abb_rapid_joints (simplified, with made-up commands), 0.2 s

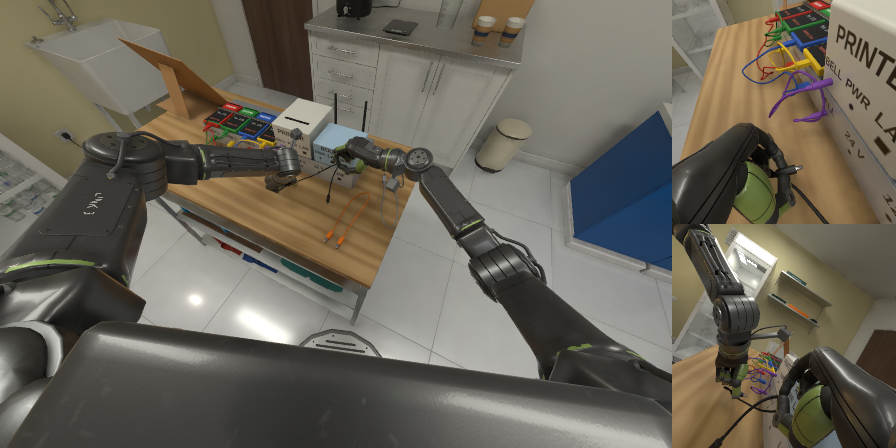R joints 47 14 -44 65 107 -43 -61, 589 65 151, 14 67 -73, 35 65 67, 0, tips 18 39 107, 20 51 109, 7 46 63, -10 43 56, -22 42 51. L joints 81 31 -112 78 51 -68 151, 610 235 29, 34 -24 -91, -23 -96 17, 0, tips 17 -36 106, 19 -55 108, 7 -45 63, -10 -43 56, -22 -42 51. Torso joints 469. Base. Head 7 57. Camera 95 9 605, 54 7 -84, 12 -99 0
T_ROB_R: MoveAbsJ [47.2,13.6,-43.5,65.4,106.9,-43.1,-61.5], v10, fine, tool0;
T_ROB_R: g_MoveTo 0.0;
T_ROB_R: Set_thumb [17.9,38.5,106.7];
T_ROB_R: Set_index [19.7,51.1,108.6];
T_ROB_R: Set_middle [6.6,45.5,62.8];
T_ROB_R: Set_ring [-9.9,43.1,55.5];
T_ROB_R: Set_little [-21.8,42.4,50.5];
T_ROB_L: MoveAbsJ [81.2,30.8,-112.2,77.7,50.5,-68.4,151.2], v10, fine, tool0;
T_ROB_L: g_MoveTo 0.0;
T_ROB_L: Set_thumb [16.6,-36.0,105.8];
T_ROB_L: Set_index [19.2,-54.7,107.5];
T_ROB_L: Set_middle [6.5,-44.9,62.8];
T_ROB_L: Set_ring [-10.2,-43.0,56.0];
T_ROB_L: Set_little [-21.9,-42.0,50.8];
Set_torso [469.3];
Set_base [0.0,0.0,0.0];
Set_head [7.0,56.8];

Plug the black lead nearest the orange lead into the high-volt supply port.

T_ROB_R: MoveAbsJ [47.2,13.6,-43.5,65.3,107.0,-43.1,-61.6], v10, fine, tool0;
T_ROB_R: g_MoveTo 0.5;
T_ROB_R: Set_thumb [18.7,50.2,99.9];
T_ROB_R: Set_index [21.1,41.0,101.4];
T_ROB_R: Set_middle [6.6,45.5,62.9];
T_ROB_R: Set_ring [-10.1,43.3,55.9];
T_ROB_R: Set_little [-21.5,42.5,50.7];
T_ROB_L: MoveAbsJ [80.5,28.0,-111.2,72.3,52.1,-68.1,148.8], v150, fine, tool0;
T_ROB_L: Set_thumb [20.2,-56.1,92.8];
T_ROB_L: Set_index [22.6,-36.0,93.9];
T_ROB_L: Set_middle [6.6,-45.0,62.7];
T_ROB_L: Set_ring [-10.4,-42.9,56.1];
T_ROB_L: Set_little [-21.5,-42.0,50.7];
